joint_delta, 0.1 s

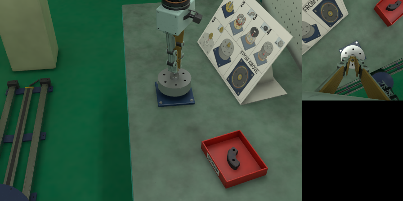R joints -11 49 89 0 41 -134, 881 165 142, 0 0 -100, -58 -82 0, 18. Torso joints 205. Camera 725 -929 999, 4 73 -68, 100 -9 -3

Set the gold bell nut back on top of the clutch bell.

R500506502500493500482
